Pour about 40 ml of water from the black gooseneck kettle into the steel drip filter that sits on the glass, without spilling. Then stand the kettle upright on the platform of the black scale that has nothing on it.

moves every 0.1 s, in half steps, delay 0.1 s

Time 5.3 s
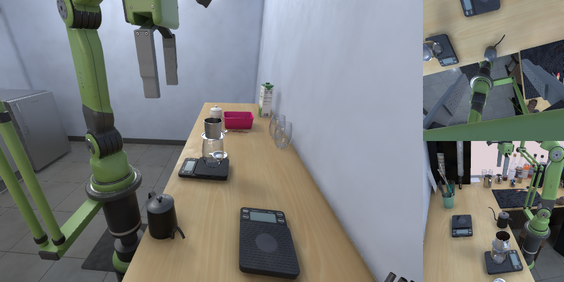C525 R478518342500600500491500400104

hold
R498508502
R496518503500502500500
R489542509500508500500
R480568514500516502500
R473596521501532504500
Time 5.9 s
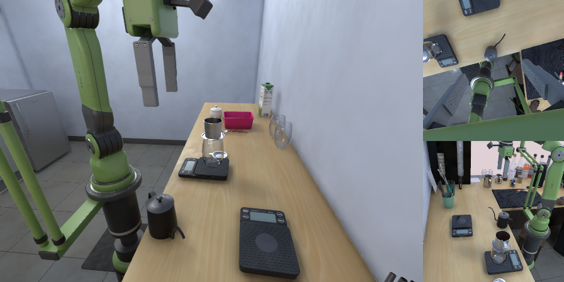C525 R476523343500600500488500401104

R469614524501550506500
R466626526503566506500
R467630524503576506500
R471632523503576506500
R475632521503570504500
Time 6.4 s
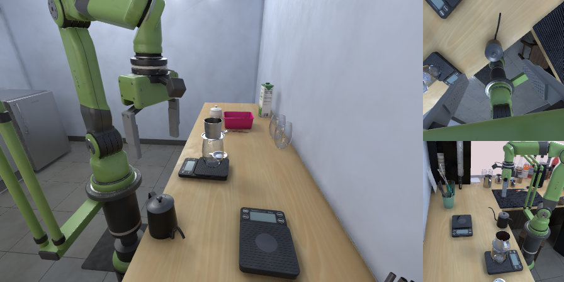C525 R469552349496600503444500417104

R480624518503554504500
R486610512502536502500
R493586507502518500500
R498558502
R498530500
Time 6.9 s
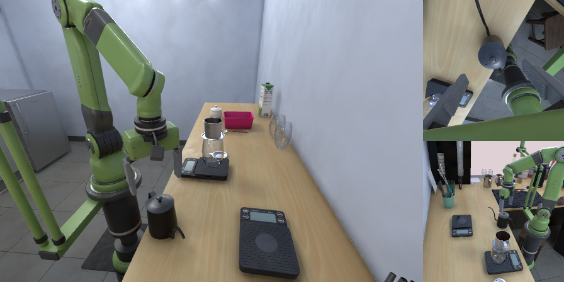C525 R465579352495600508419500441104

R500512498498500500500
R500502500
hold
hold
R500512500
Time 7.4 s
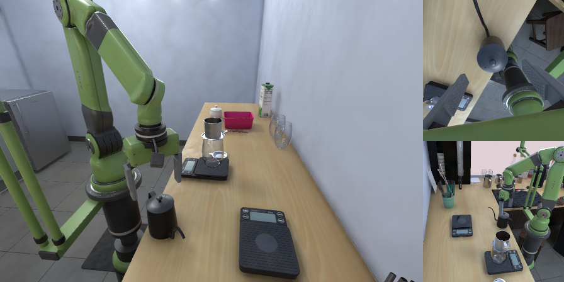C525 R465581352495600507419500441104

R500528500
R500554500
R502574498
R502588500
R500586500
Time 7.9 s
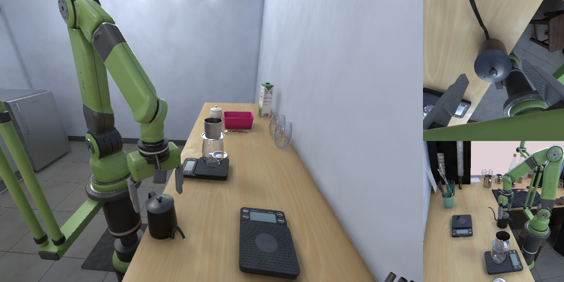C525 R465593352495600507419500441104

R500568500
R500544500
R500522500
hold
hold
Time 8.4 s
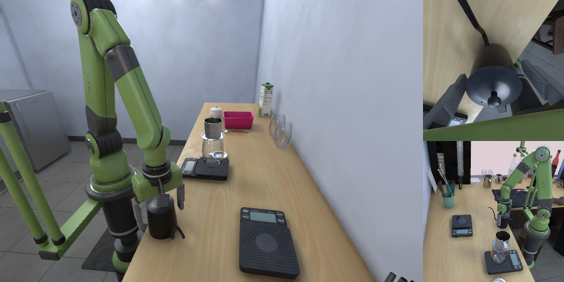C525 R465605352495600507419500441104

R500498500500500500460
R500498500500500500460
R500500500500500500460
hold
R500500500500500500460
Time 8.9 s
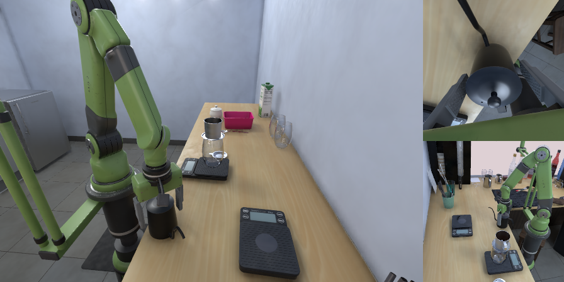C525 R465605352495600507419500441089

R500500500500500500460
R500500500500500500460
R500500500500500500490
R500500500500500500490
R500500500500500500490
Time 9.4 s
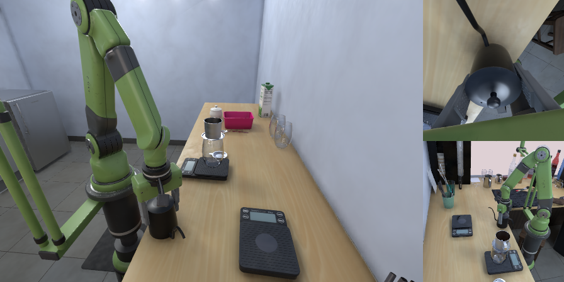C525 R465605352495600507419500441072

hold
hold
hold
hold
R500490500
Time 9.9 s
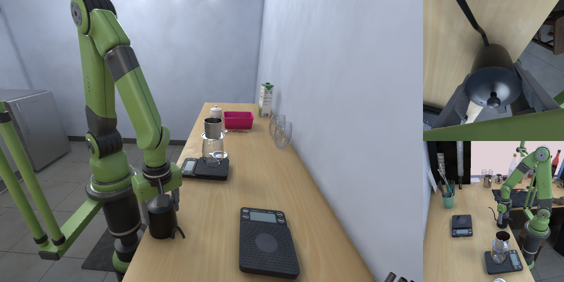C525 R465605352495600507419500441072

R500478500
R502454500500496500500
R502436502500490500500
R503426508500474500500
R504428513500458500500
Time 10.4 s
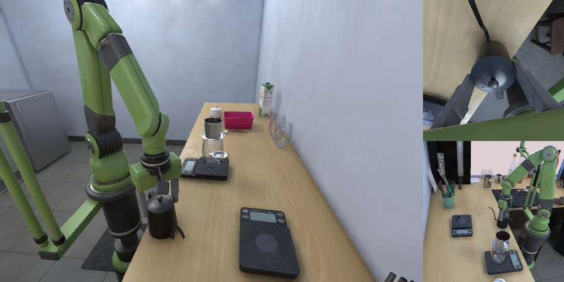C525 R465596352495600507422500438073

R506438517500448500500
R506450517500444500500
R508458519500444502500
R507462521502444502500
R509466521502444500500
